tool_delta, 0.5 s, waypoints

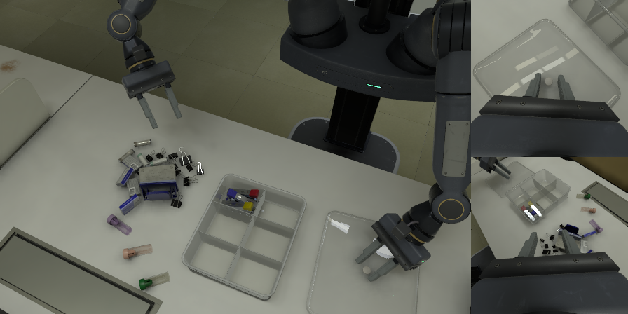R -192 691 642, 37 67 -65, -87 0 -49, 50. L 254 857 339, -57 77 -27, -43 0 90, 34. Camera 1631, -3 80 60, 100 4 0

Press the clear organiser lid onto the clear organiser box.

R500500500 L499500501500499500466
